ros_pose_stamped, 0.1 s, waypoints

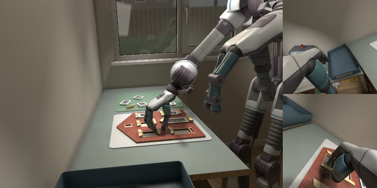R 679 38 41, 1 0 -100, 98 -22 1, 20, tips 21 36 154, 30 76 154, 5 76 154. L 674 484 299, 2 0 -100, -100 0 -2, 119, tips 21 13 152, 30 -130 154, 6 -130 154. Base. Camera 977 780 418, -28 -92 -26, -95 30 -5
right_pose: {position: {x: 0.6792, y: 0.0381, z: 0.0413}, orientation: {x: 0.781, y: 0.624, z: 0.005, w: 0.005}}
right_gripper: {position: 0.0203}
right_thumb: {thumb_x: 0.0208, thumb_y: 0.0356, thumb_z: 0.1540}
right_index: {index_x: 0.0297, index_y: 0.0763, index_z: 0.1543}
right_middle: {middle_x: 0.0055, middle_y: 0.0762, middle_z: 0.1538}
left_pose: {position: {x: 0.6743, y: 0.4838, z: 0.2986}, orientation: {x: -0.707, y: 0.707, z: -0.009, w: 0.007}}
left_gripper: {position: 0.1190}
left_thumb: {thumb_x: 0.0214, thumb_y: 0.0135, thumb_z: 0.1519}
left_index: {index_x: 0.0300, index_y: -0.1296, index_z: 0.1536}
left_middle: {middle_x: 0.0058, middle_y: -0.1301, middle_z: 0.1545}
base: {forward: 0.0000, left: 0.0000, turn_left: 0.000}

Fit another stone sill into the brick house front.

right_pose: {position: {x: 0.6746, y: 0.0384, z: 0.0523}, orientation: {x: 0.781, y: 0.625, z: 0.007, w: 0.012}}
right_gripper: {position: 0.0177}
right_thumb: {thumb_x: 0.0208, thumb_y: 0.0386, thumb_z: 0.1530}
right_index: {index_x: 0.0297, index_y: 0.0762, index_z: 0.1543}
right_middle: {middle_x: 0.0055, middle_y: 0.0760, middle_z: 0.1537}
left_pose: {position: {x: 0.6743, y: 0.4827, z: 0.2988}, orientation: {x: -0.707, y: 0.707, z: -0.009, w: 0.007}}
base: {forward: 0.0000, left: 0.0004, turn_left: 0.000}
